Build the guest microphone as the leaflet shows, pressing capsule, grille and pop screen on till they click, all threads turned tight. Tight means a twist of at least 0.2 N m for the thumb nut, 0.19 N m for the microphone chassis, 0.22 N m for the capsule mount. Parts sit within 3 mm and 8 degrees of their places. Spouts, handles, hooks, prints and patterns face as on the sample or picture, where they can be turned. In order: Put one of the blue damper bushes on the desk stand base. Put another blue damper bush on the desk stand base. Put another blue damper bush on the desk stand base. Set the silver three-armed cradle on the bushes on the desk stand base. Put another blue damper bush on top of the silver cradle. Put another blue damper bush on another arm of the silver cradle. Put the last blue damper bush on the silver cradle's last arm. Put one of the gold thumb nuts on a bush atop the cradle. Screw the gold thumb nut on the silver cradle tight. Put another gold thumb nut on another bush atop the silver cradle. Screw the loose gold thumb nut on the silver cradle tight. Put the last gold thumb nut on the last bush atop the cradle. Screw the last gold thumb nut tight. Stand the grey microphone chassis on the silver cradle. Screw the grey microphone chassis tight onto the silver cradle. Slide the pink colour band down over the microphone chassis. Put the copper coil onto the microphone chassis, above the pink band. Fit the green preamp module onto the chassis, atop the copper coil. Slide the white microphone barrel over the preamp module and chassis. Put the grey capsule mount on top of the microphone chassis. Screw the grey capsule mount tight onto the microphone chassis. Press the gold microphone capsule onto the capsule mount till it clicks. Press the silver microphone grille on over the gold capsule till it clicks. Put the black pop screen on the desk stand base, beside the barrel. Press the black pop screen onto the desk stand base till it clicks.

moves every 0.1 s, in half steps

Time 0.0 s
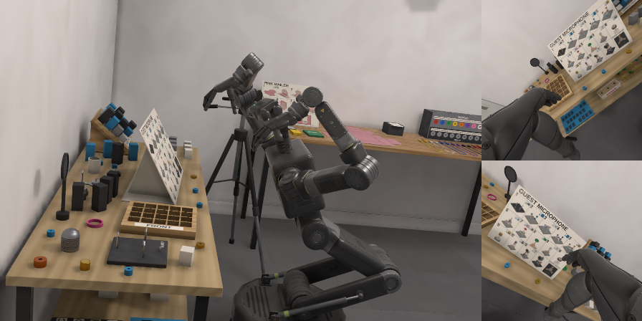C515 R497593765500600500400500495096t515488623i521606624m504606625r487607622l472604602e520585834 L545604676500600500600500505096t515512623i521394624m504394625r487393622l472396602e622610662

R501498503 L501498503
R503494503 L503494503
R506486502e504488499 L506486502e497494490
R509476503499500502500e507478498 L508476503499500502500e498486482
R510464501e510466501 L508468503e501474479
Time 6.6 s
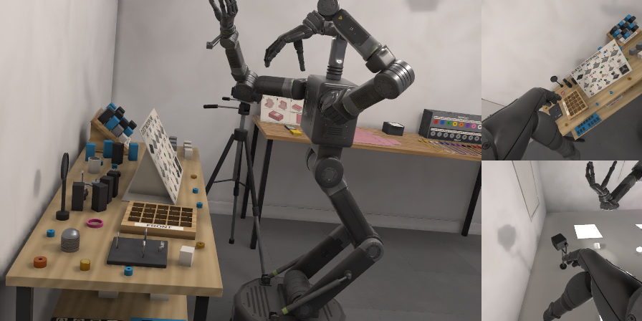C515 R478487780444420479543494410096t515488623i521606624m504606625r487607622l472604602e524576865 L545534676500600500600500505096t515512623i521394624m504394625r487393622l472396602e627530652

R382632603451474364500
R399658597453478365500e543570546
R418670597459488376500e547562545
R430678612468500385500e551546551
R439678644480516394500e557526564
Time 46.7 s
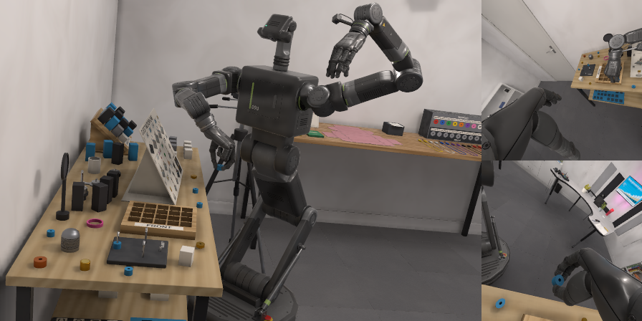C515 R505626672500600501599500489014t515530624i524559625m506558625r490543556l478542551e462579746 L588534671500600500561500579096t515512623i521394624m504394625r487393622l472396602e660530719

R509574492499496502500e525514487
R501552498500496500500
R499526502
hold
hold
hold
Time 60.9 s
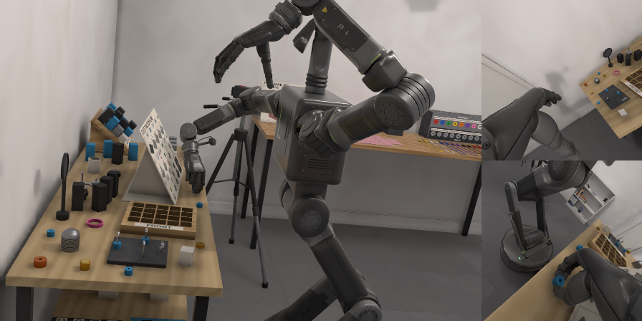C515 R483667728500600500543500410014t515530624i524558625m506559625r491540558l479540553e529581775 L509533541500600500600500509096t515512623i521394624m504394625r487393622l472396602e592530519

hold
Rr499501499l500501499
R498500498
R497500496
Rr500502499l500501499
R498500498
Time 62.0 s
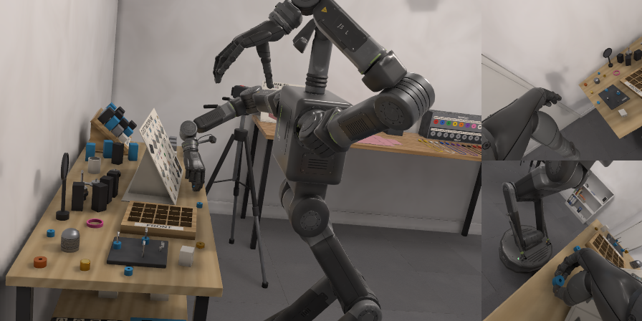C515 R483663726500600500542500409014t515530624i524558625m506559625r490543556l478542551e530580775 L509533541500600500600500509096t515512623i521394624m504394625r487393622l472396602e592530519

R488446429500510500500
R483456405500510500500
R479468394500510500500
R478480388500510500500e447512475
R478486386500510500500
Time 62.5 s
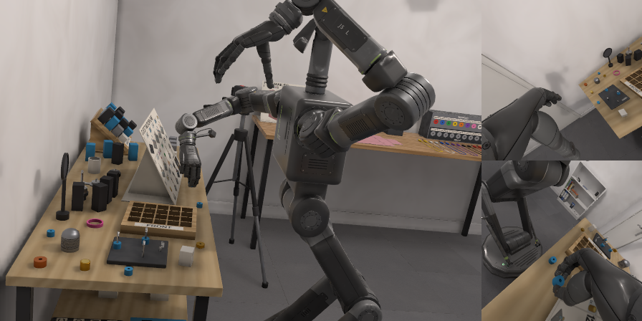C515 R479654703500600500533500406014t515530624i524558625m506559625r490543556l478542551e522581772 L509533540500600500600500509096t515512623i521394624m504394625r487393622l472396602e592530519

R481490390500510500500
R480492388498512500500
R480490388498512500500
R478490388500510500500e431514443
R478492388500510500500e430510437
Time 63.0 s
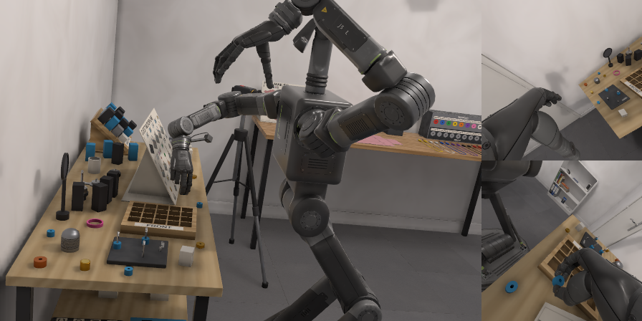C515 R474651674500600500525500403014t515530624i524558625m506559625r490543556l478542551e505586759 L509533540500600500600500509096t515512623i521394624m504394625r487393622l472396602e592530519

R481492390500512500500e433510431
R482492387498512500500e439512428
R480490388498510500500e441508421
R481492392498510500500e445506416
R481492392500510500500
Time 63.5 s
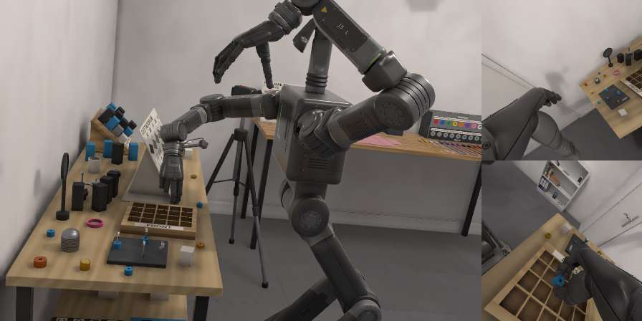C515 R470650648501600500516500401014t515530624i524558625m506559625r490543556l478542551e489588740 L508534540500600500600500509096t515512623i521394624m504394625r487393622l472396602e592530519

R481492390500510500500
R481490390498510502500
R481490390498512502500
R481490392498512502500e474498401
R481490392498510500500e480494396
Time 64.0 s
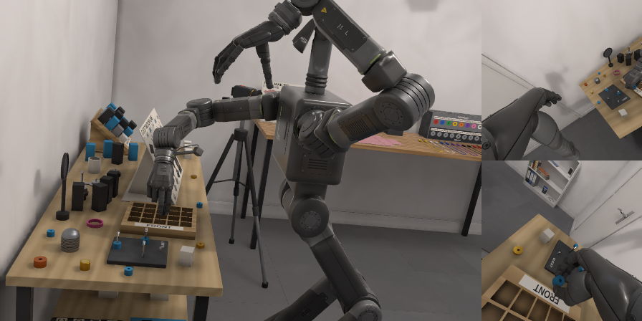C515 R464648616500600500506500400014t515530624i524558625m506559625r490543556l478542551e479589714 L508534540500600500600500509096t515512623i521394624m504394625r487393622l472396602e592530519

R481492392498510500500e485490393
R481494392500510502500e495496389
R481492392500510502500e505500388
R482494396500510500500e513500388
R483498403498510500500e518498393
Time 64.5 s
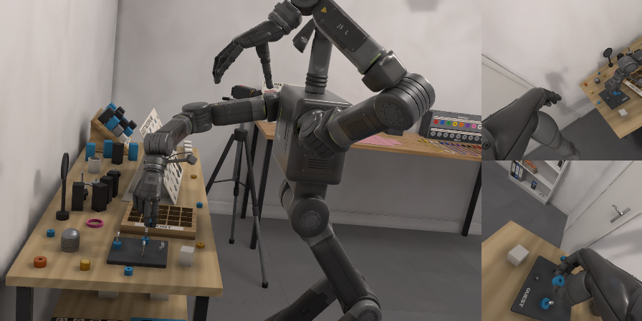C515 R459646587501600501497501400014t515530624i524558625m506559625r490543556l478542551e479588685 L508534540500600500600500509096t515512623i521394624m504394625r487393622l472396602e592530519

R485506427498508502500
R491512459498506502500
R495518485
R498516498
R498510502
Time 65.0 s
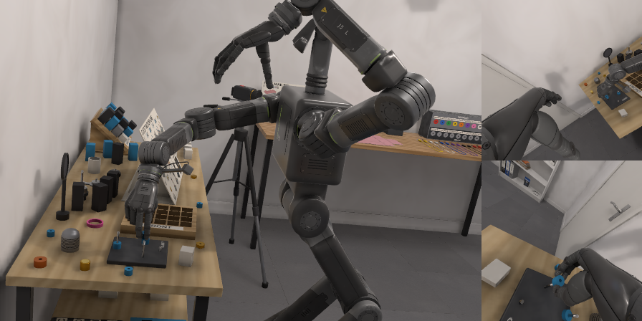C515 R457649575500600500492500400014t515530624i524558625m506559625r490543556l478542551e482590673 L508534540500600500600500509096t515512623i521394624m504394625r487393622l472396602e592530519

hold
R500500502
hold
R501498504500502500500
hold
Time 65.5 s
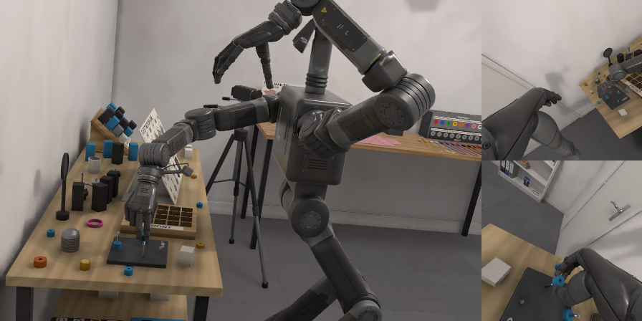C515 R457650576500600500492500400014t515530624i524558625m506559625r490543556l478542551e482590673 L508534540500600500600500509096t515512623i521394624m504394625r487393622l472396602e592530519

Rt502516495i498492497m499491496
R499502504t503517495i498491497
R501506504t503518494m499490495
R501514504i498490497m500491496
R501512504
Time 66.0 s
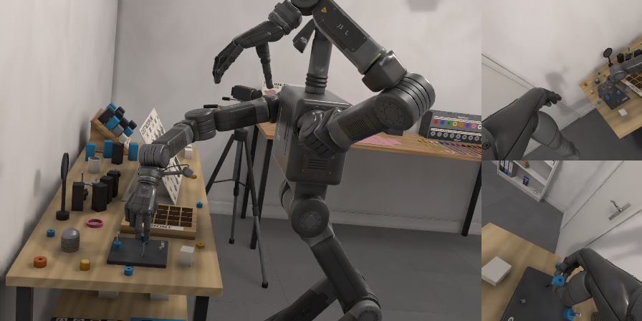C515 R457651576500600500492500400012t515531624i524559625m505558625r490543556l478542551e483591673 L508534540500600500600500509096t515512623i521394624m504394625r487393622l472396602e592530519

hold
R500500502
Rt501517495
hold
hold
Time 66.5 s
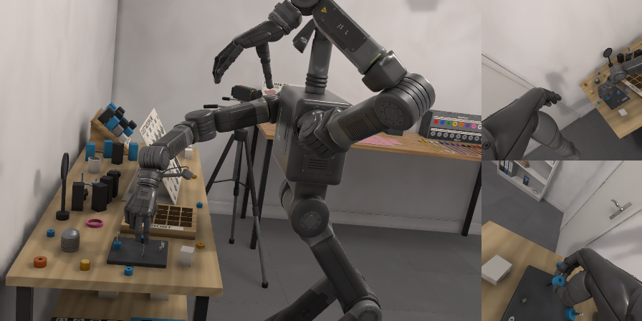C515 R457653576500600500491500400013t515531624i524558626m506558625r490543556l478542551e483592673 L508534540500600500600500509096t515512623i521394624m504394625r487393622l472396602e592530519

hold
R503496504
hold
hold
hold
R500510502
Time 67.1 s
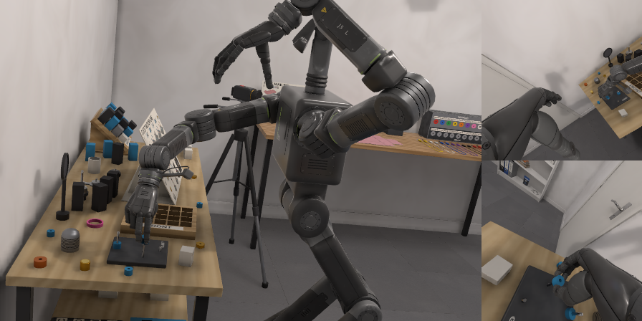C515 R458652576500600500492500400013t515531624i524558626m506558625r490543556l478542551e483592673 L508534540500600500600500509096t515512623i521394624m504394625r487393622l472396602e592530519

R500522502
R500530502
R500528502
R501534504
R501530504
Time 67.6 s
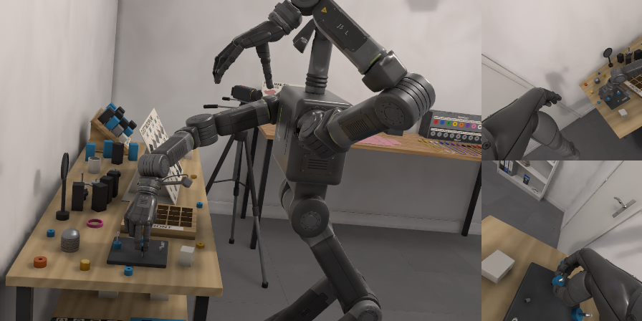C515 R458659576500600500491500400013t514530624i524558626m506558625r490543556l478542551e484596672 L508534540500600500600500509096t515512623i521394624m504394625r487393622l472396602e592530519

R501526504
R501520504
R501512504
hold
hold
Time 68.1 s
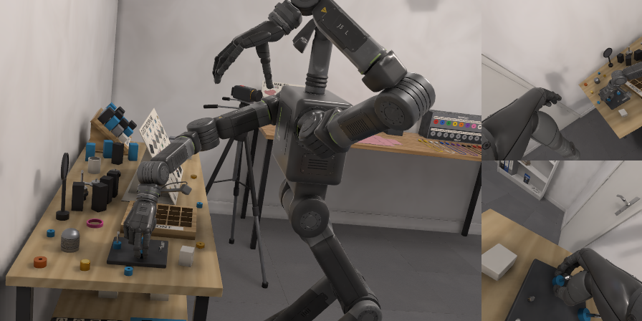C515 R458664576500600500492500400013t514531624i524558626m506558625r490543556l478542551e486598671 L508534540500600500600500509096t515512623i521394624m504394625r487393622l472396602e592530519

hold
R500496502t501509498i499495498m500496498
R500494502t500501500i500499500m500499500
Rt500499500i500501500m500501500
R501492504t500499500i500502500m500502500
R501478504500504500500t500498500i500502500
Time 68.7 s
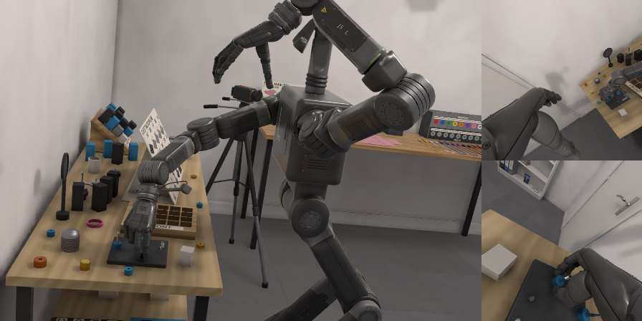C515 R458663576500600500492500400017t514529624i524560626m506560626r490543556l478542551e486598671 L508534540500600500600500509096t515512623i521394624m504394625r487393622l472396602e592530519

R499460506500508500500t500497500i500503500m500502500e484470513
R498436521500514500500t501492499i500511499m500510499r500498504l501498502e473452533
R497418539500518500500t501488500i499518499m500517499r500499503l500499503e467448555
R497414563500520500500i499518498m500518498r500498507l501498505e471464578
R496422580500522500500t500496500i498511498m500510499l500499504e477474589
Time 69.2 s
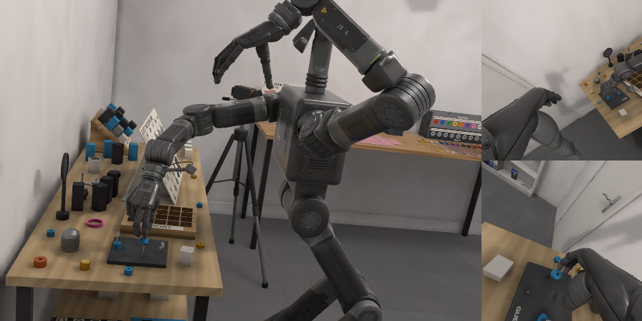C515 R457647584500600500479500402046t515517624i524579625m506578625r490541560l478540554e479588683 L508534540500600500600500509096t515512623i521394624m504394625r487393622l472396602e592530519

R492432593500522500500i499501500m500500501r500500504e482472595
R493442599500520498500i500496501r500500502l500500502e488470595
R494452603500520498500i501495501m500496501r500500502e495470598
R494458605500520498500i501497501l500500502
R492460607502520500500i500498500
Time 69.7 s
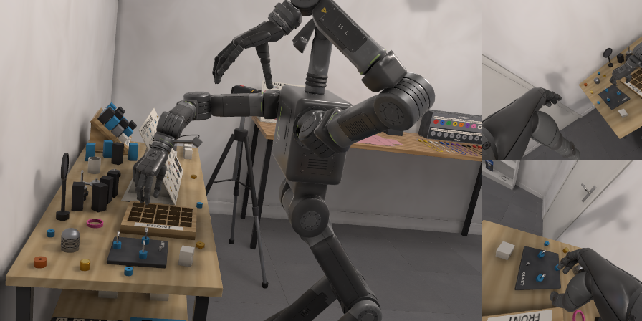C515 R455633609499600499461499408046t515517624i524578625m506577626r490541565l478540558e477581710 L508534540500600500600500509096t515512623i521394624m504394625r487393622l472396602e592530519

R492460605502520498500i500499500r500500501
R490460607502520498500
R490462607500520500500l501499501e528474591
R492460605500520500500e534472587
R492460607500522498500e539472583
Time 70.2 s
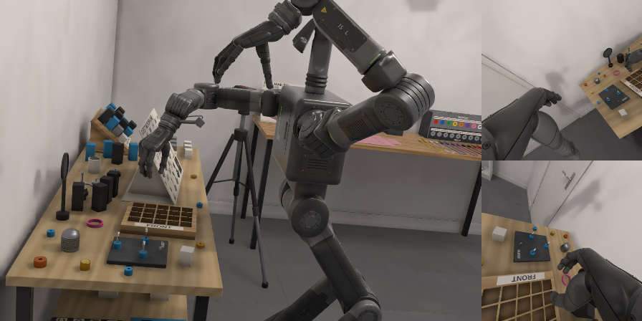C515 R453623636499600499445499417045t515517624i524577625m506577626r490541566l479539560e483575734 L508534540500600500600500509096t515512623i521394624m504394625r487393622l472396602e592530519

R492460605502520498500
R492462607502520500500
R492460607500520500500
R492460607500520500500
R490460607502520500500
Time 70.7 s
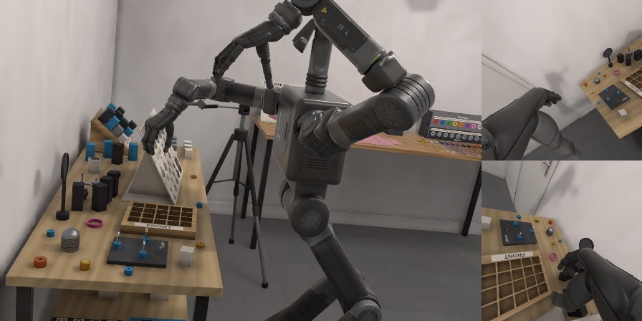C515 R451613663499600499430499429045t515517624i524577625m506577626r490541566l479539560e497570754 L508534540500600500600500509096t515512623i521394624m504394625r487393622l472396602e592530519

R490460607502522500500
R492462605500522498500e564480554
R490462607500520498500
R490462605500520500500
R490460605500520500500
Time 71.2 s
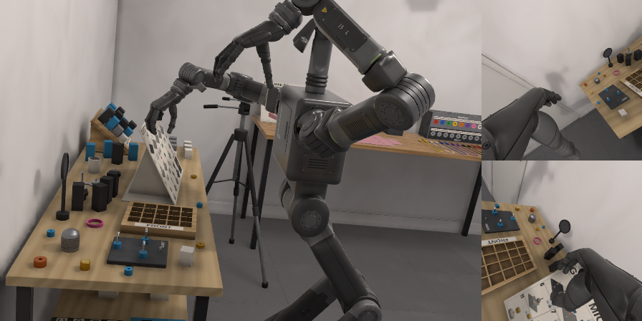C515 R449603691499600500418499443045t515517624i524577625m506577626r490541566l479539560e514567768 L508534540500600500600500509096t515512623i521394624m504394625r487393622l472396602e592530519

R492460605502522500500
R491462601502520500500
R491466589500516500500
R493472574500512498500
R495484541
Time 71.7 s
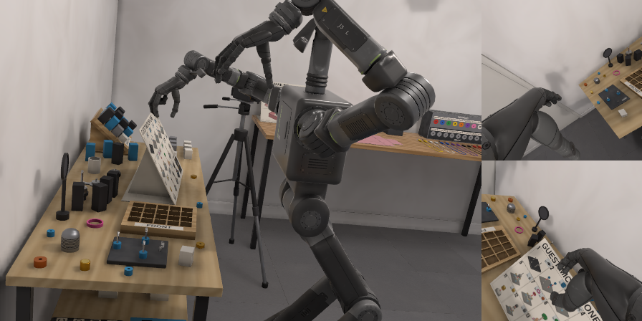C515 R448594713499600500410499456045t515517624i524577625m506577626r490541566l479539560e527566775 L509533541500600500600500509096t515512623i521394624m504394625r487393622l472396602e592530519

R497494515
hold
hold
R498500498
hold
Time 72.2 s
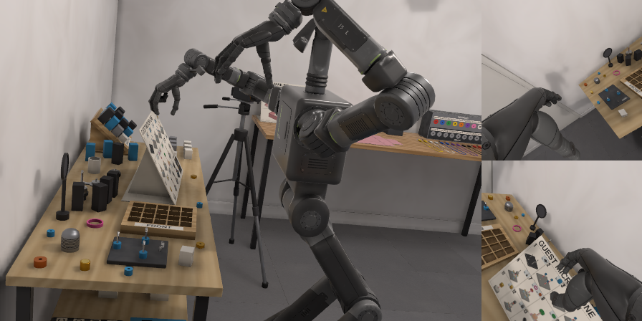C515 R447593717500600500410500457045t515517624i524577625m506577626r490541566l479539560e528566775 L508533540500600500600500509096t515512623i521394624m504394625r487393622l472396602e592530519

R496502499
hold
R496502499
hold
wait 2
B500499494
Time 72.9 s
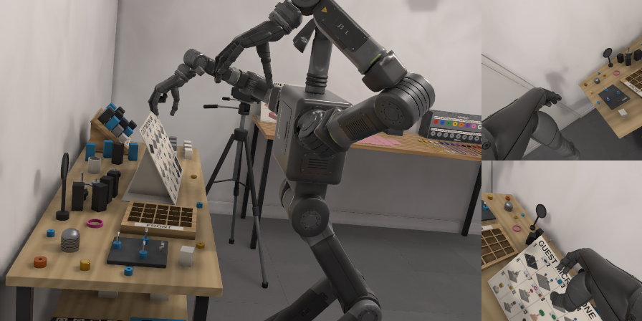C515 R447593717500600500410500457045t515517624i524577625m506577626r490541566l479539560e527566775 L509533540500600500600500509096t515512623i521394624m504394625r487393622l472396602e592530519

B500498483
B501497469
B501496456
B501495445
B501494436
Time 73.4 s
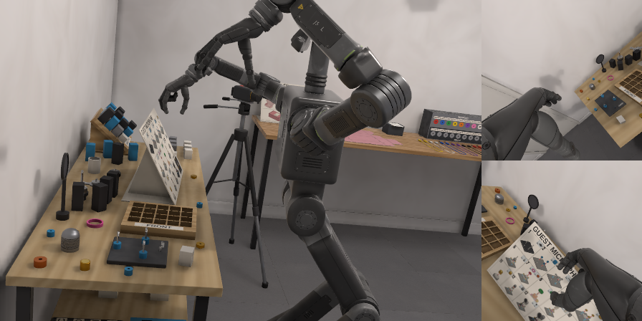C515 R456593732500600500405500469045t515517624i524577625m506577626r490541566l479539560e543566780 L496534550500600500600500496096t515512623i521394624m504394625r487393622l472396602e576530518

B501493429
B501493425
B502493421
B502493423
B501493425
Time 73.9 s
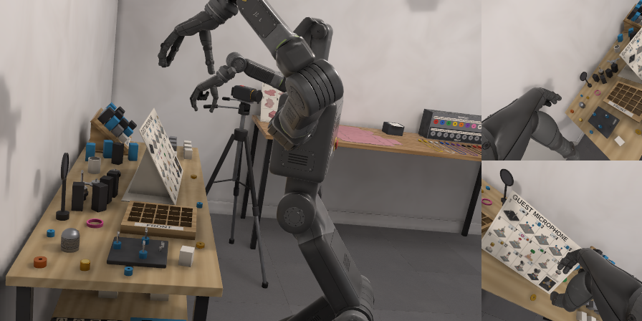C515 R481593760500600500400500493045t515517624i524577625m506577626r490541566l479539560e580566785 L475533573500600500596500472096t515512623i521394624m504394625r487393622l472396602e541530524

B501493431
B501494438
B501495447
B501496458
B501497471
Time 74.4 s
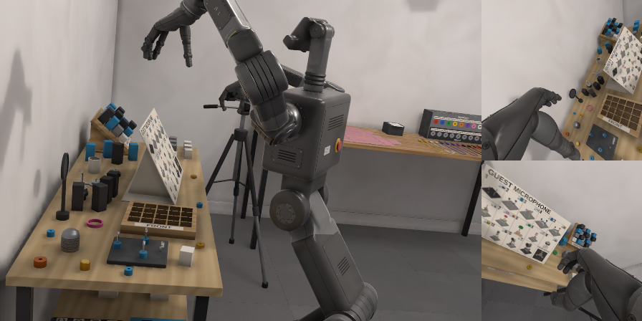C515 R510594780500600500401500517045t515517624i524577625m506577626r490541566l479539560e609566781 L460533600500600500587500450096t515512623i521394624m504394625r487393622l472396602e515530535

B500498485
B500499492
R499498499 B501499487
B502499474
B503498460
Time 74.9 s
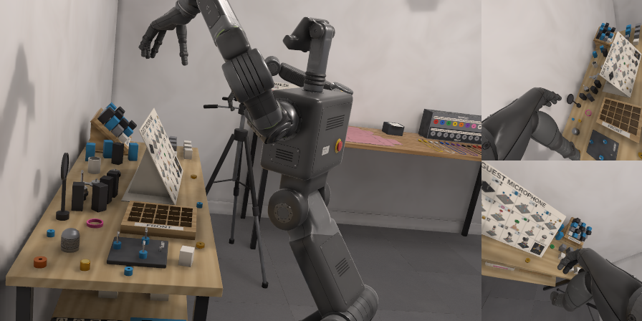C515 R519593784500600500403500523045t515517624i524577625m506577626r490541566l479539560e617566779 L457533608500600500583500445096t515512623i521394624m504394625r487393622l472396602e508530539

B504497448
B505496439
B505495431
B505495425
B505495422
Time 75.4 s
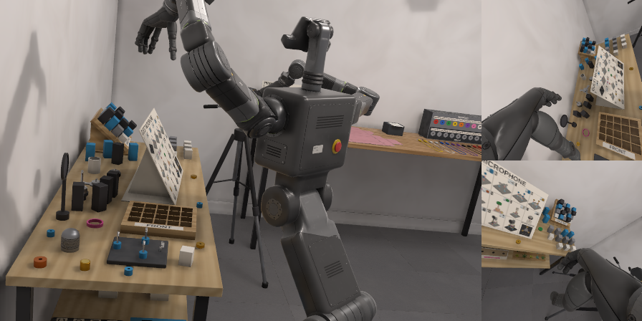C515 R549593794500600500410500545045t515517624i524577625m506577626r490541566l479539560e644566767 L449534637500600500569500427096t515512623i521394624m504394625r487393622l472396602e483530558

B506495421
B506495423
B505495428
B504495437
B504496446
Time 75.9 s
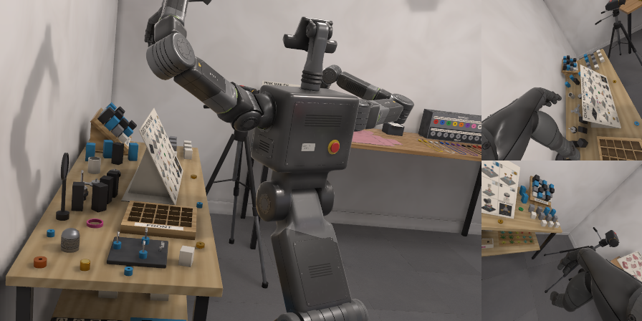C515 R583593797500600500424500565045t515517624i524577625m506577626r490541566l479539560e671566746 L448534669500600500549500413096t515512623i521394624m504394625r487393622l472396602e461530587

B503497456
B502498469
B501499483
hold
hold
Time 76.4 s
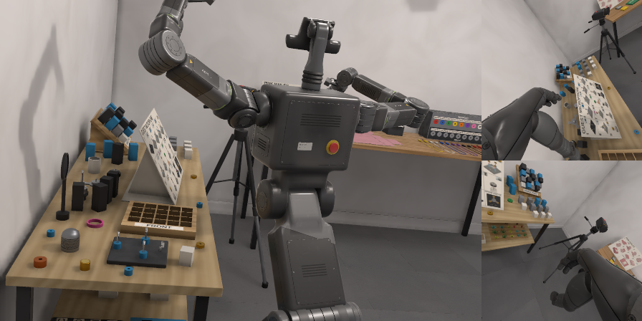C515 R601593796500600500433500574045t515517624i524577625m506577626r490541566l479539560e680566736 L451533685500600500538500407096t515512623i521394624m504394625r487393622l472396602e454530599

hold
hold
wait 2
Lr500501500
Li501500500m501500500r500518501l500505503
Li502500500r501548490l503533506
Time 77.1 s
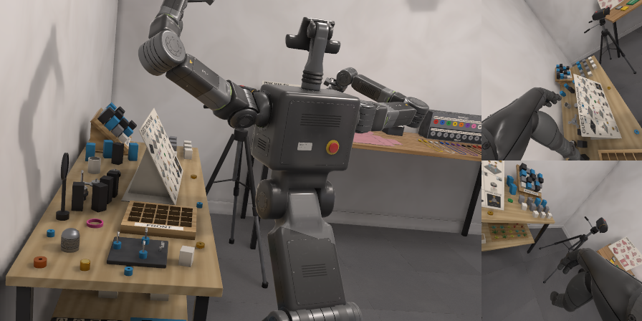C515 R601593796500600500432500574045t515517624i524577625m506577626r490541566l479539560e680566736 L450533685500600500538500407096t515512623i521394624m504394625r487399622l472397603e454530599

Li502500500m502500500r502562461l507560489
Lr502542450l507555459
Lr501515460l502527455
Ll501504474
Ll500499491
